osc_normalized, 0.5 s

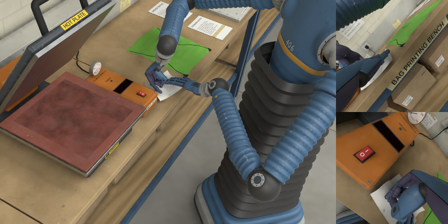R 552 -182 884, -31 32 -90, 63 -64 -44, 0, tips 22 47 90, 15 42 142, 7 34 81, -9 31 71. L 428 -164 824, 15 -22 -96, -53 81 -27, 31, tips 62 -120 84, 27 -160 111, 4 -172 118, -18 -163 112. Camera 1074 1242 2157, -27 -68 -68, -95 28 11

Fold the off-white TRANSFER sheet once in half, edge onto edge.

[0.004, -0.003, -0.049, 0.000, 0.000, 0.000, 1.00, 0.000, 0.000, 0.000, 0.000, 0.000, 0.000, 0.000, 0.000, 0.000, 0.000, 0.000, 0.000, 0.000, -0.001, 0.000, 0.000, 0.000, 0.000, 0.48, 0.000, 0.000, 0.000, 0.000, 0.000, 0.000, 0.000, 0.000, 0.000, 0.000, 0.000, 0.000]
